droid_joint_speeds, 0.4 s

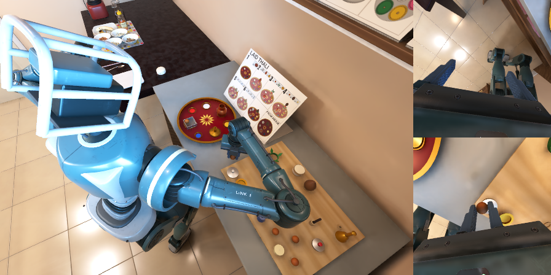R joints 76 74 -82 130 84 -89 38, 335 -287 96, 0 0 -100, 31 -95 0, 25. L joints 109 92 -80 140 -67 109 -128, 247 329 238, 0 0 -100, 0 -100 0, 110. Torso joints 340. Base. Camera -77 -417 848, 48 31 -82, 53 -85 -1

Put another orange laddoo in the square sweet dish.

[0.11, -0.87, -0.08, -0.23, -0.04, -0.11, 0.13, 0.80, 0.01, -0.01, 0.01, -0.01, 0.01, 0.01, 0.01, 0.00, -0.004, 0.000, 0.000, 0.000]
